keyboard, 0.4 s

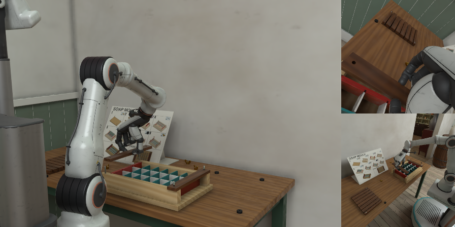R -183 435 1572, 2 100 0, -77 2 64, 19, tips 24 39 154, 24 95 156, 9 64 89, -15 61 80, -31 60 72. Base. Camera 558, 0 16 99, 100 2 0

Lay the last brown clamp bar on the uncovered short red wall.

> a23 f12 s6 q4 x15
